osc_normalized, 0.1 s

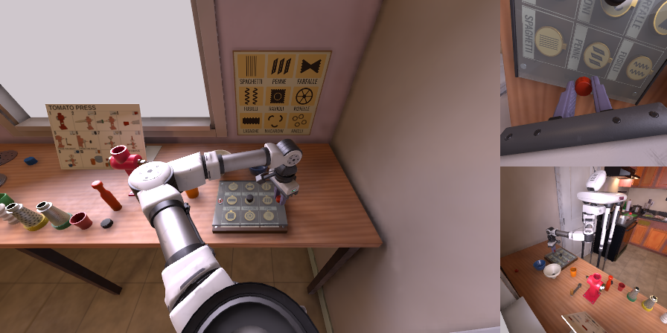R 669 -113 51, 0 0 -100, 87 49 0, 25. Base. Head 0 43. Camera 253 0 607, 73 0 -68, 0 -100 0

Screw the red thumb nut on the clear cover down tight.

[0.000, 0.000, 0.000, 0.000, 0.000, 0.000, 0.78, 0.000, 0.000, 0.000, 0.000, 0.000]
